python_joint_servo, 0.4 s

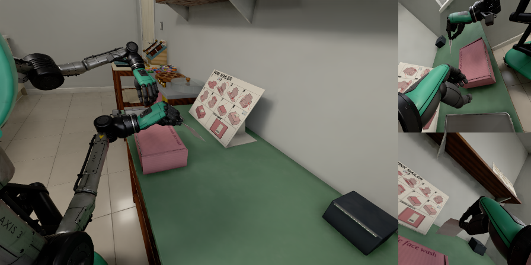R joints 10 11 -45 111 -82 -74 76, 504 -109 184, 77 -40 -49, 44 -23 87, 0, tips 16 40 124, 18 50 125, 6 45 63, -11 43 56, -22 42 51. L joints 60 24 -29 62 78 -100 -76, 565 167 160, 0 -3 -100, 13 99 -3, 28, tips 15 -25 124, 21 -69 125, 4 -68 125, -12 -70 122, -27 -72 109. Torso joints 276. Base. Camera 94 -492 457, 71 51 -49, 62 -78 9
right.servo_j([0.168, 0.192, -0.781, 1.931, -1.436, -1.290, 1.322])
right.gripper.move(0.000)
right.move_thumb(0.016, 0.040, 0.124)
right.move_index(0.018, 0.050, 0.125)
right.move_middle(0.006, 0.045, 0.063)
right.move_ring(-0.011, 0.043, 0.056)
right.move_little(-0.022, 0.042, 0.051)
left.servo_j([1.056, 0.411, -0.512, 1.075, 1.358, -1.742, -1.331])
left.gripper.move(0.028)
left.move_thumb(0.015, -0.025, 0.124)
left.move_index(0.021, -0.069, 0.125)
left.move_middle(0.004, -0.068, 0.125)
left.move_ring(-0.012, -0.070, 0.122)
left.move_little(-0.027, -0.072, 0.109)
torso.move(0.276)
base.move(0.000, 0.000, 0.000)

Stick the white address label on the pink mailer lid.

right.servo_j([0.281, 0.024, -0.949, 1.735, -1.493, -1.441, 1.328])
right.move_thumb(0.019, 0.056, 0.118)
right.move_index(0.020, 0.034, 0.118)
right.move_ring(-0.011, 0.043, 0.055)
right.move_little(-0.022, 0.041, 0.052)
left.servo_j([1.056, 0.410, -0.513, 1.075, 1.358, -1.741, -1.330])
left.gripper.move(0.029)
left.move_middle(0.004, -0.069, 0.125)
